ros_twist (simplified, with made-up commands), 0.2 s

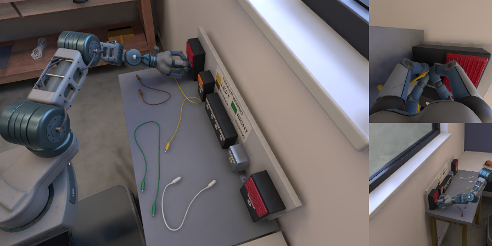R 743 387 858, 92 -15 -37, 14 -74 66, 7, tips 0 -17 155, 8 0 152, 0 9 152, -17 0 156. Base. Camera 410 -312 1556, 23 49 -84, 91 -41 0

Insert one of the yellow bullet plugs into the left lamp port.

twist: {linear: {x: 0.000, y: 0.001, z: 0.002}, angular: {x: -0.06, y: -0.31, z: 0.02}}
gripper: {position: 0.000}
thumb: {thumb_x: 0.000, thumb_y: 0.000, thumb_z: 0.000}
index: {index_x: 0.000, index_y: 0.000, index_z: 0.000}
middle: {middle_x: 0.000, middle_y: 0.000, middle_z: 0.000}
ring: {ring_x: 0.000, ring_y: 0.000, ring_z: 0.000}
cmd_vel: {linear: {x: 0.000, y: 0.000}, angular: {z: 0.00}}
